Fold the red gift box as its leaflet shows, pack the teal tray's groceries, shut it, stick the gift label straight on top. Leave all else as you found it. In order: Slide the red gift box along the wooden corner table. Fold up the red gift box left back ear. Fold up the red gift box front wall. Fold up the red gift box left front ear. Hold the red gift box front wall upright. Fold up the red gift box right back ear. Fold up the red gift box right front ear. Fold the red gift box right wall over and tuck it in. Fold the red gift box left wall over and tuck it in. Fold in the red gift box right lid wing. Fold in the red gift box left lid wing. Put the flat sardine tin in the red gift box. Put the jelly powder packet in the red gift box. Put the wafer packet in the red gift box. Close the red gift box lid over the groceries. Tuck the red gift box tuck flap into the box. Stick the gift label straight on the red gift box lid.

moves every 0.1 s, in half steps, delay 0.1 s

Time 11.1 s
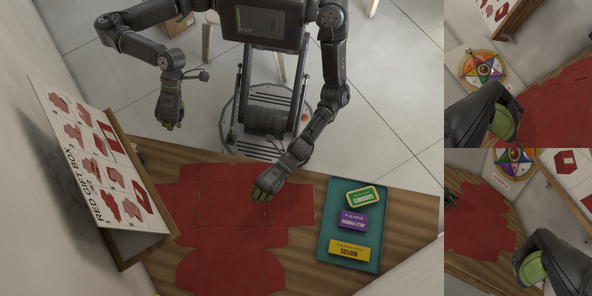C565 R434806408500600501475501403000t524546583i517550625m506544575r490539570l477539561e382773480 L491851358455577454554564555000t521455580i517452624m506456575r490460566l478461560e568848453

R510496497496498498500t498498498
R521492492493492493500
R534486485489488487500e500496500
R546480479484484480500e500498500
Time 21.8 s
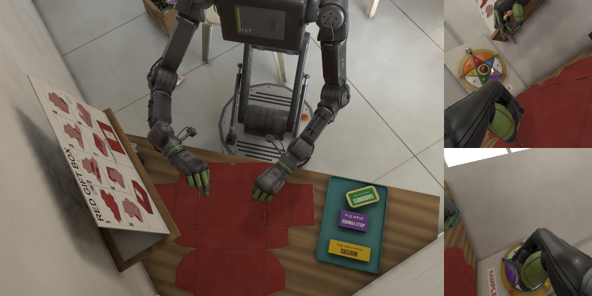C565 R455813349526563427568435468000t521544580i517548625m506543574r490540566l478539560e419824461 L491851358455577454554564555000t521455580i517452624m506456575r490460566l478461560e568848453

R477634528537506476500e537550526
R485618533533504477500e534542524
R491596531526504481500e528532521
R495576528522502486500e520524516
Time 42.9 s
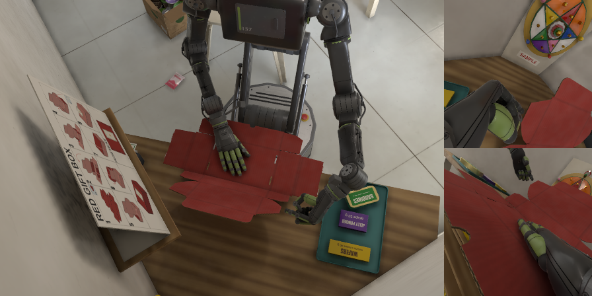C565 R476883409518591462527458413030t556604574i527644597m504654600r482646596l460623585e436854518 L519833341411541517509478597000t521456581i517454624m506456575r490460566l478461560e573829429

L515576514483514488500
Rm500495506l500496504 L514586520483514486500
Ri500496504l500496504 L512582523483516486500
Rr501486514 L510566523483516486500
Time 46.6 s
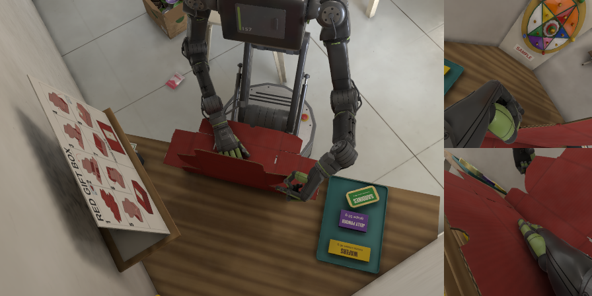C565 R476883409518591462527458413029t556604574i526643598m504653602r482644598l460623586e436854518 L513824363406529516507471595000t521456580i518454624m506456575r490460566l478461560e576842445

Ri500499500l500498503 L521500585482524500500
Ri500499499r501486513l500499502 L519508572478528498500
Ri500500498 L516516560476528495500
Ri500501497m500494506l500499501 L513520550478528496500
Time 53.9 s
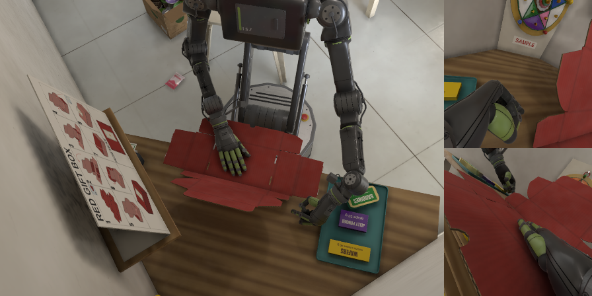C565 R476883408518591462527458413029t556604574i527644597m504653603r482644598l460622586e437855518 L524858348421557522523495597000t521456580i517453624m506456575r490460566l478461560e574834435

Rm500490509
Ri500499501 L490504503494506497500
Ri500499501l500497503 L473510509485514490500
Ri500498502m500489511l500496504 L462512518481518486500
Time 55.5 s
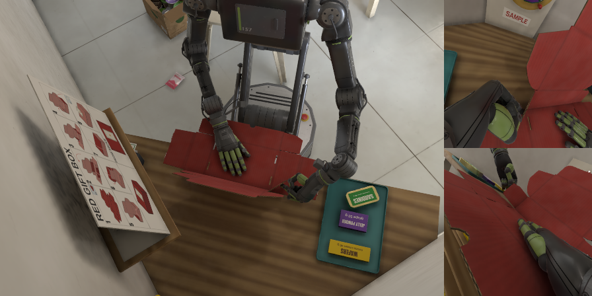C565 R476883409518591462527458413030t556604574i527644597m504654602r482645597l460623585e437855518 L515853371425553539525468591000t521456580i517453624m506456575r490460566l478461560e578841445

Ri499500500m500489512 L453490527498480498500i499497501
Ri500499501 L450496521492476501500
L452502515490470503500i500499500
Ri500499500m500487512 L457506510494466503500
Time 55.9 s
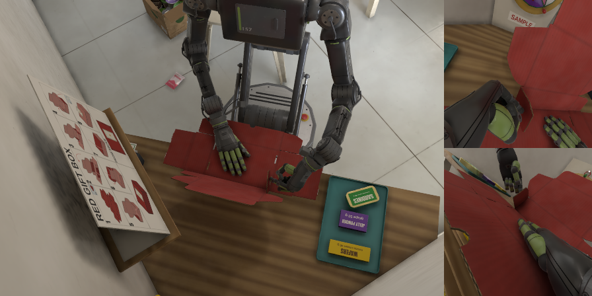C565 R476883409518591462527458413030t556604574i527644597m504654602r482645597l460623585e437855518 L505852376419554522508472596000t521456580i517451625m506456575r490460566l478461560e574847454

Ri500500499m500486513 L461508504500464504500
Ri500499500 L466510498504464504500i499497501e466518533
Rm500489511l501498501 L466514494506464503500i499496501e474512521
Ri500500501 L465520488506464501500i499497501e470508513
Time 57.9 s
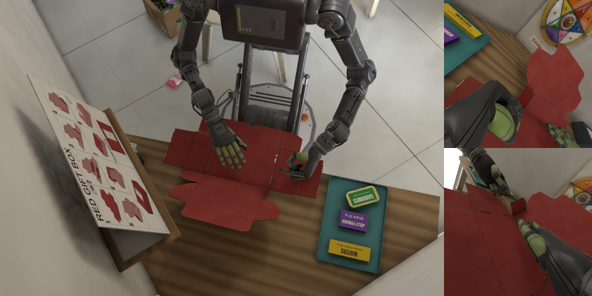C565 R471864410513597480547476415028t556604574i527643596m504651605r483641601l460623585e423850503 L518850388402520501494468595000t521456580i517452624m506456575r490460566l478461560e595847479

R488472497511470511500r500504496 L524504597498506516500
R493484491509468511500m500502497 L520506599500506518500
R497492486509468511500m500503497 L509508602502506520500
R502494480509468509500 L501508601504504523500e489486601
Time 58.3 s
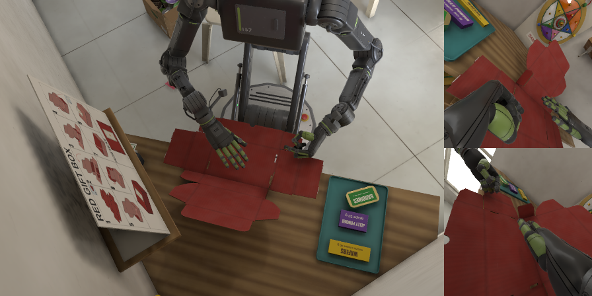C565 R469860408508599490568488428028t555604574i527643596m504652604r482645597l460623585e416843490 L522852410400507505502467595000t521456580i517452624m506456575r490460566l478461560e602842500

R506496477507468509500 L494508600504502523500e469488605
R509496475505468509500m500501498 L486510595504502523500
R511496475505468507500m500500499 L481510582504500523500
R511498473505468507500m500499500 L480514560504500521500
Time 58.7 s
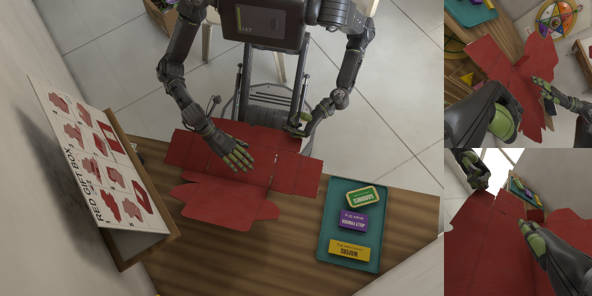C565 R471859403503600497584496446029t555604574i527643596m504654601r482645597l460623585e417837478 L520853429401490504507465593000t521456580i517452624m506456575r490460566l478461560e593840522

R511498471505468507500m500499501 L478518538502498516500
R510498477504474504500 L478532522503498514500e460508518
L476552518505498515500e472512503
L474572515505496515500e475516491
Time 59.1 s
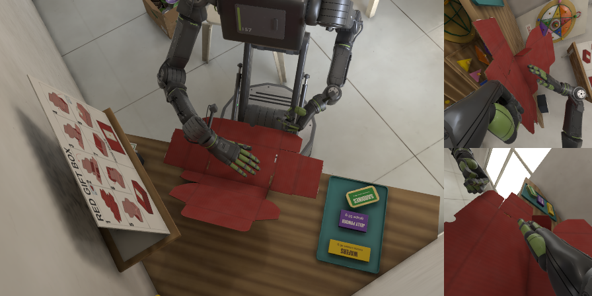C565 R473859398500600500593500462029t555604574i527643596m504653602r482645597l460623585e420832469 L515860436402478502510464593000t521456580i517452624m506456574r490460566l478461560e585841527

L474588515505492513500e474520483
L479572512503494508500e478516482
L489534505e491508489
hold
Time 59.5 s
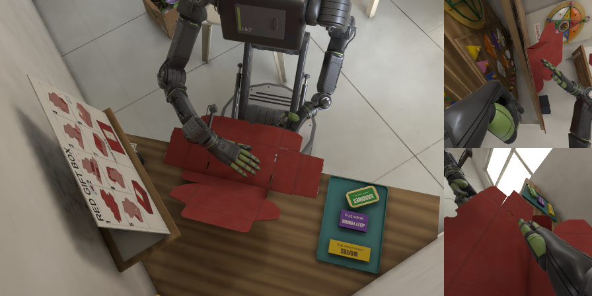C565 R472859398500600500592500462029t555604574i527643596m504653602r483645597l460623585e420832469 L511874438404471498509462592000t521456580i517452624m506456574r490460566l478461560e580844524

hold
hold
hold
hold
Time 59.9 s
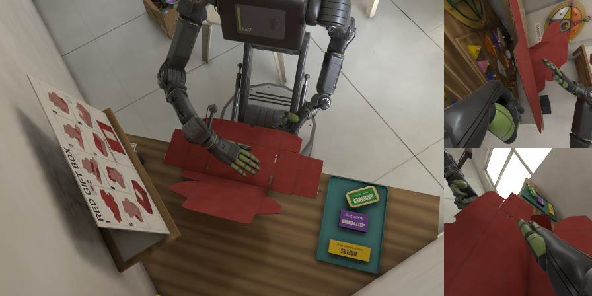C565 R473859398500600500592500462029t555604574i527643596m504653602r483645597l460623585e420832469 L511874437404472498509462592000t521456580i517452624m506456574r490460566l478461560e580844524

L500498504
hold
L500496502
hold
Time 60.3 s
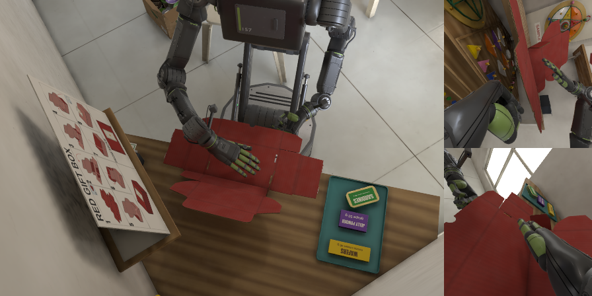C565 R473859398500600500592500462029t555604574i527643596m504653602r483645597l460623585e420832469 L511874438404472498509462592000t521456580i517452624m506456574r490460566l478461560e580844524

hold
Ri500500501
Rt511492505i499496506m500498503r500499501
Rt523467521i497487514m500487512r501494506l501499502
Rt514437539i495472523m500473519r502485514l504494507
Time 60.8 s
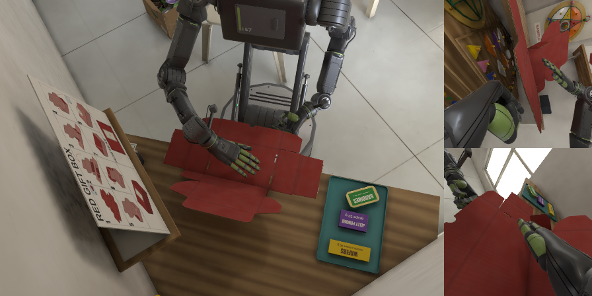C565 R472859398500600500592500462031t561601576i526642599m504652603r483644598l460623585e420832469 L511874438404472498509462592000t521456580i517452624m506456574r490460566l478461560e581844524

Rt480414546i496472520m500461519r504477517l508488513
Rt442413531m500469512r504469518l509486513
Rt449442513i499486506r503477511l507491508
Rt465469499i499492503m500492501r501486505
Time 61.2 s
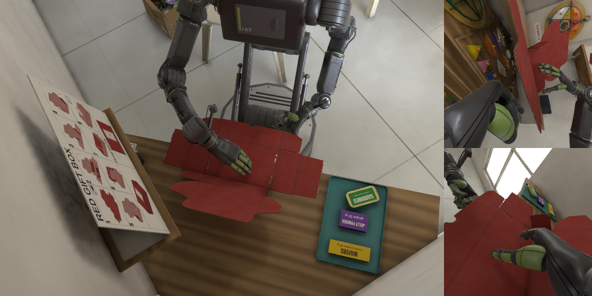C565 R472859398500600500592500462090t539507626i522612622m504612625r487616619l469611598e420832469 L511874438404472498509462592000t521456580i517452624m506456574r490460566l478461560e581844524

R500498500t487489497l502495503
Rt493496499
R500500502t497504501i500493502m499494500r500494500l501496503
R500506504t498506501l501497502
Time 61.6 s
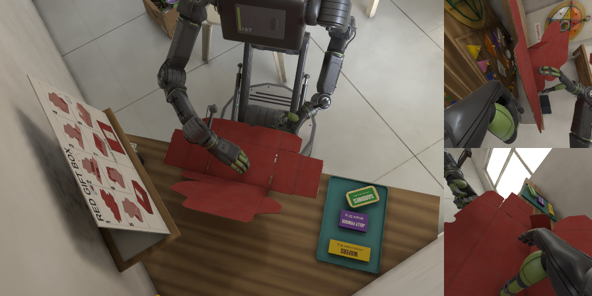C565 R472859398500600500592500462096t516488623i521606624m505607625r487607621l472602604e420832469 L511874438404472498509462592000t521456580i517452624m506456574r490460566l478461560e581844524

R499512506500498500500t499510501i500491501m500490500r500494500l500496502 L498500498
R499516506t500505500m500495500r500494500 L486500480500498502500e506510479
R500516504t500504500i500496500m500495500r500494500l500497502 L476500465e506518464
R500518502t500503500m500499500 L476498463500496500500e497516472
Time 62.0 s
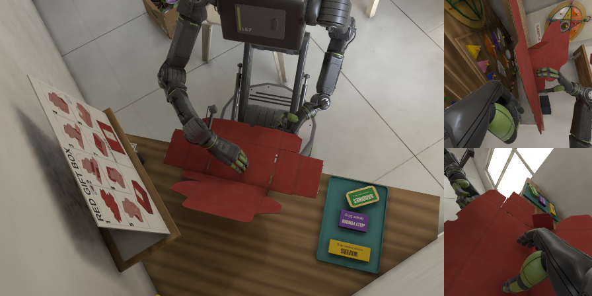C565 R472862399500600500593500463084t515498625i521595625m504598625r487598621l472596606e420834471 L509874435404471497509462592000t521456580i517452624m506456574r490460566l478461560e581846520

R500520502t500516501i500493501m500495500 L483492472500494498500
R500520502t500505501i500498500m500499500 L490470485500492496500
R502520502t500513500i500493500m500495500 L497450494499492492500
Rt500495499i500504499m500500499 L499446494492492483500i499497501
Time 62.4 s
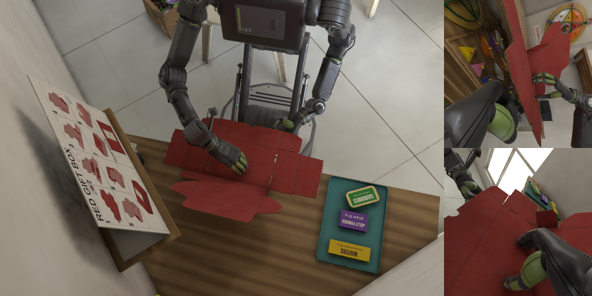C565 R472866399500600500593500463074t515503625i521591626m504594625r487595621l472596607e420834471 L506870429404473493504462592000t521456580i517452624m506456574r490460566l478461560e582846520

R500518502t500495499m500501500 L497446488483492474500
R498518502t500494499m500501500 L496452483479494470500i500498501
Ri500504500 L494458481479496470500
Rt501495500i500501500 L492464483479498470500i500500501
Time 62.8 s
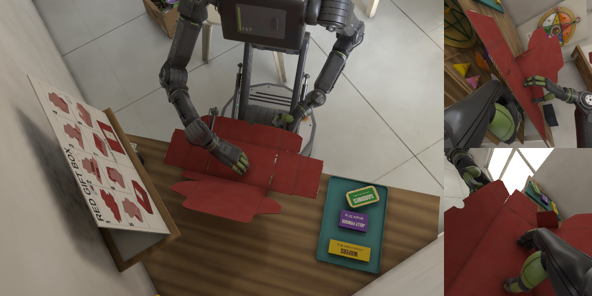C565 R473866399500600500593500463078t515501624i521594625m504593625r487595621l472596607e420834471 L506861427401492490493474596000t521456580i517450625m506456574r490460566l478461560e593843515

Ri500499500 L492468485479498470500i501503499e600470392
L494470485479498470500e601458364
Rm501502501 L496476483479500468500i501505499e576456367
L496482479479504468500i500503499e548460388
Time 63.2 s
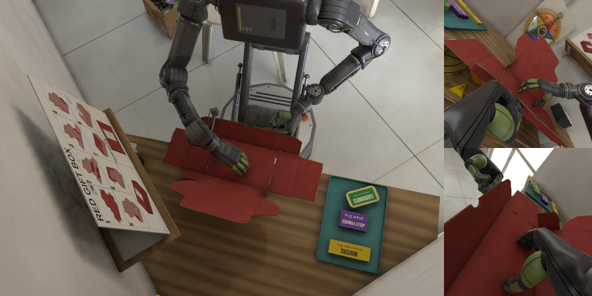C565 R473866399500600499593500463080t514499625i521594625m503594625r487595621l472596607e420834471 L504855424401512489487491599000t521456580i518452625m506457574r490460566l478461560e613835490

Rt502497499 L492482477479506468500i499500500
Rm502502501 L491482475479510468500i499498501
L489484473481512468500i500498501
Rt503497500 L489486469483512466500i500499500
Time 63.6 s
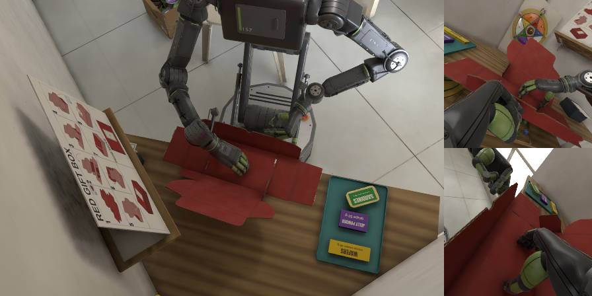C565 R473866398500600499593499462080t514499624i521594625m503594625r487595621l472596607e420834471 L503853420406533490493508599000t521456580i517453624m506457574r490460566l478461560e617828471

L489488467483514466500
Rt503498500 L488492465485516466500m500499501
L486496464487516468500
L485500466491514473500i500498501
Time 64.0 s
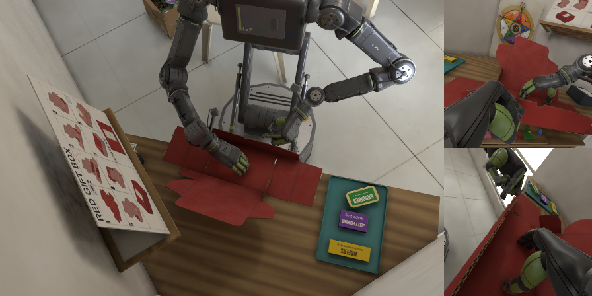C565 R473866398500600499593499462081t515498624i521594625m504595625r487595621l472596607e420834471 L502851413416554494506519598000t521456580i518455624m506457574r490460566l478461560e617820455

Rt503499500 L487504470494514479500m500498501e488462438
L487508474496512483500e485448428
L490506479497510486500m499499501e485446434
Rt503500500 L494504485i499499500e490468463
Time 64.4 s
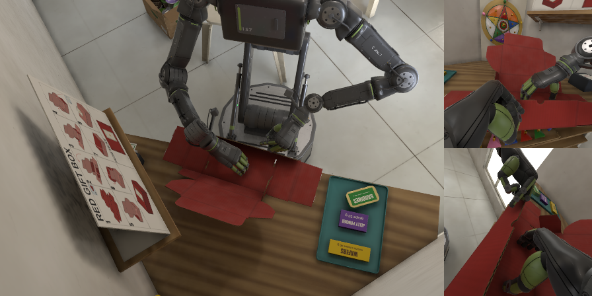C565 R473866398500600499593499462081t515498624i521594625m504595625r487595621l472596607e420834471 L500853408425566498517523596000t521456580i518453624m506455574r490460565l478461560e614810442

Rm501501501 L498498502502500502500r500499501
Rt503500501 L503492524505492515500m500501500
L510490543507488525500
L513494548509488531500i500498501r500499501
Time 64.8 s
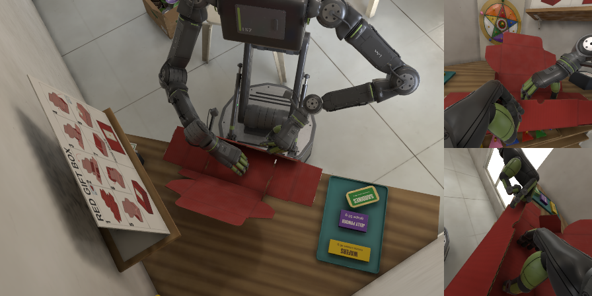C565 R473866398500600499593499462081t515498624i521594625m504595625r487595621l472596607e420834471 L501852410422562497513522597000t521456580i518454624m505456575r490460566l478461560e616812446

Rt503500500 L511502549513488532500m501500499
Rt502499500 L511514547517492532500
Rt501504500i500497500m500499500 L511524545519494530500r500501500
Rt501510501i500495501m500497500 L508534539523494529500
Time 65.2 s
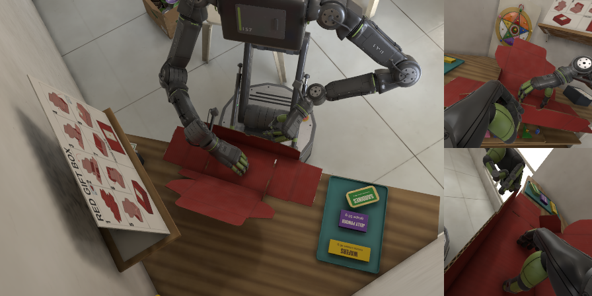C565 R473866399500600499593499462081t514499625i521594625m504595625r487595621l472596607e420834471 L504850420410543494501516599000t521456580i518452624m506456574r490459567l478461560e620816457

Rt501512501i500494501m500496500 L503538528525494529500
Rt502509501i500498501m501497501 L498540520527496527500
Rt502506501i500501500 L498536516528496523500m501499502
Rt503503500i500502499 L504520519518496516500m501499502
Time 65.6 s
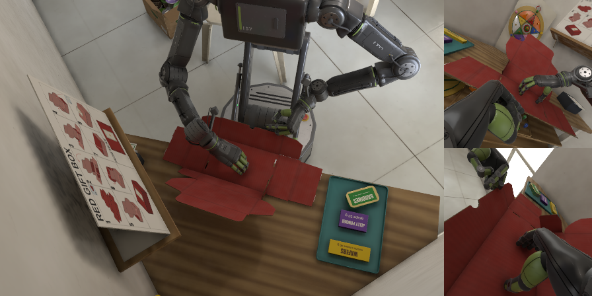C565 R473866399500600499593500463074t512501625i521589626m504592625r487595621l472596607e420835471 L506855427404526494494500600000t521456580i518452625m506457573r490460566l478461560e621820464

Rt502502501i500503500m500501500 L514510524511498509500m501499502
Rt502501500i500503500 L529502527510498505500m500499502
L549500527508498503500
L568500523508496501500
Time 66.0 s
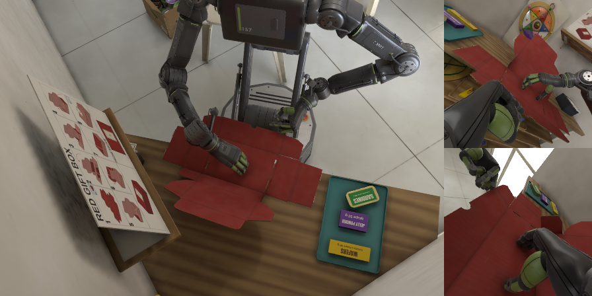C565 R473866399500600500593500463076t514501625i521592626m504592625r487595621l472596607e420834471 L511857432402521494492491599000t521456580i518452625m507456575r490460566l478461560e625816468

R498518504502500500500t502501500i500501499 L581498519508498499500m499500499
L587498511506498497500
Rt502501500 L576498504505500494500
Ri500501500 L540498500
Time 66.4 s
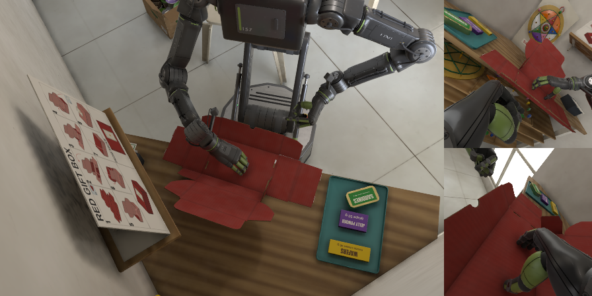C565 R473866399500600500593500463077t513500624i521593625m504592625r487595621l472596607e420834471 L530857435403523493489486598000t521456580i518452625m506456574r490460566l478461560e633798469

Rt502501501m500503501
hold
hold
L498498500
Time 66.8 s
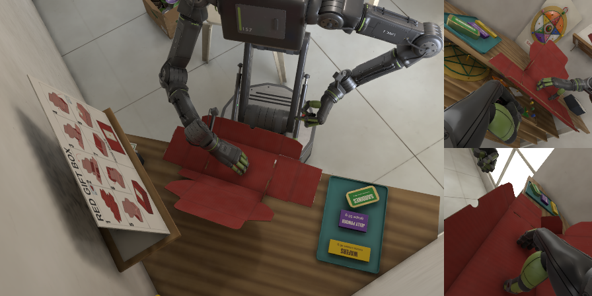C565 R473866399500600500593500463077t514500625i521593625m504591625r487595621l472596607e420834471 L533857435403524493490486598000t521456580i518452625m506456574r490460566l478461560e633796468

hold
Lt500500505i499494502m500501502
Lt499504523i499476505m500498518r500501509l501501503
Lt497524541i500463504m499484538r499495532l501503520
Lt495548537i503455499m498452546r497463553l498482544
Lt496551520i505463495m498441532r496437545l493447543
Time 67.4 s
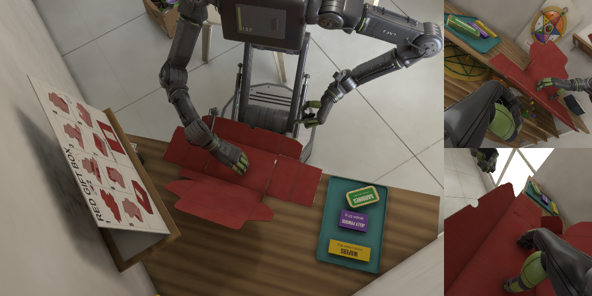C565 R473866399500600500593500463077t514500625i521593625m504591625r487595621l472596607e420834471 L533857435403524493490486598015t519467613i517424629m505450603r490461588l479465572e633796468

Lt498533504r498439522l493434522
Lt499515499m500478501r501470502l497457502
Lt500506499m500493499r501487498l500479493
Lt500503499l501493496
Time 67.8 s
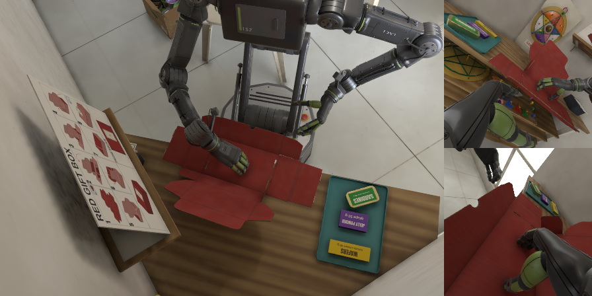C565 R473866399500600500593500463077t514500625i521593625m504591625r487595621l472596607e420834471 L533857435403524493490486598096t515510624i521399626m504396626r487398622l472403606e633796468

hold
hold
hold
hold
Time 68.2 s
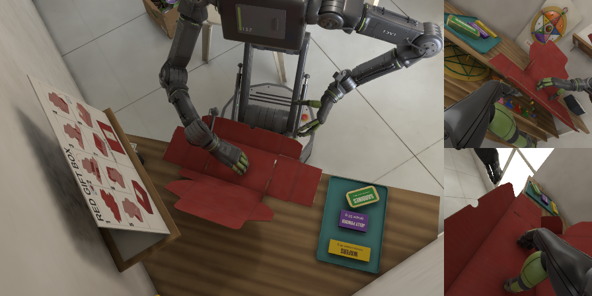C565 R473866399500600500593500463077t514500625i521593625m504591625r487595621l472596607e420834471 L533857435403524493490486598096t515512623i521399626m504394625r487393622l473398603e633796468

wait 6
Ll499498499
hold
hold
hold
hold
hold
L527470489
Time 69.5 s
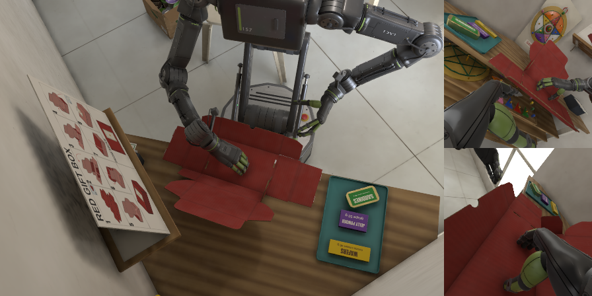C565 R473866399500600500593500463077t514500625i521593625m504591625r487595621l472596607e420834471 L533857435403524493490486598096t515512623i521399626m504394625r487393622l472396602e633796468

L559440476
L570428469498502498500
L564428465496506496500
L551434455493516487500
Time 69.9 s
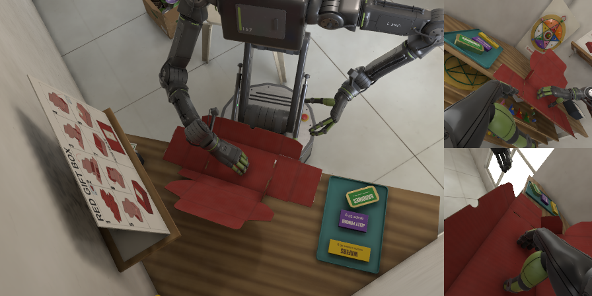C565 R473866399500600500593500463077t514500625i521593625m504591625r487595621l472596607e420834471 L547843429404526495491487599096t515512623i521398626m504394625r487393622l472396602e635771465

L537444450490524481500
L530452447488526477500
L521460450488526477500
L515464451486526476500
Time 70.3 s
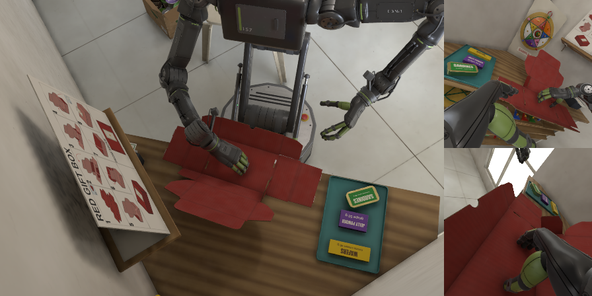C565 R473866399500600500593500463077t514500625i521593625m504591625r487595621l472596607e420834471 L554833418410541510509496600096t515512623i521398626m504394625r487393622l472396602e630752465

L513470457488524479500
L507482473493516487500
hold
hold
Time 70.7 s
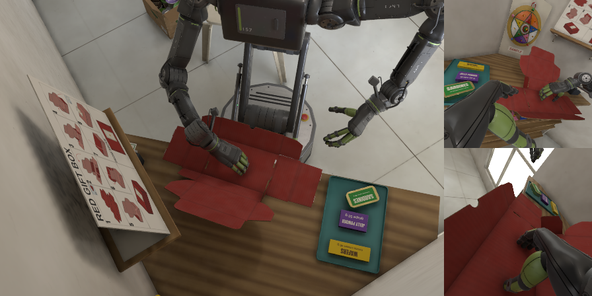C565 R473866399500600500593500463077t514500625i521593625m505591625r487595621l472596607e420834471 L556829412416551518521500598096t515512623i521398626m504394625r487393622l472396602e627746462

L498498502
hold
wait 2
L496500500
hold
